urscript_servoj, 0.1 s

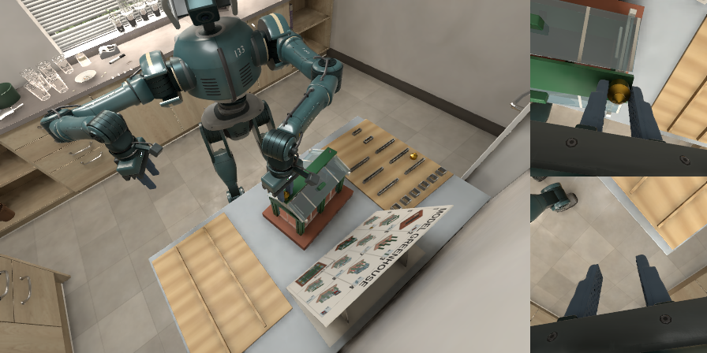R joints 97 74 -78 117 -79 106 -29, 371 -329 1092, 0 0 -100, 96 -27 0, 40. L joints 94 7 -88 59 92 -94 -104, 556 17 1033, 0 0 -100, 39 -92 0, 24. Torso joints 423. Base. Camera 907 -94 1641, -58 11 -81, 36 93 -13
servoj([1.6962, 1.2843, -1.3598, 2.0499, -1.3844, 1.8468, -0.4990]) # right
rq_move(162) # right
servoj([1.6377, 0.1138, -1.5366, 1.0361, 1.6101, -1.6378, -1.8180]) # left
rq_move(199) # left
set_torso([0.423])
set_base([0.000, 0.000, 0.0000])

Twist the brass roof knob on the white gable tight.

servoj([1.6939, 1.2847, -1.3614, 2.0515, -1.3863, 1.8443, -0.4987]) # right
servoj([1.6412, 0.1127, -1.5474, 1.0330, 1.6197, -1.6331, -2.1130]) # left
rq_move(208) # left
set_torso([0.424])
set_base([0.000, 0.000, 0.0001])
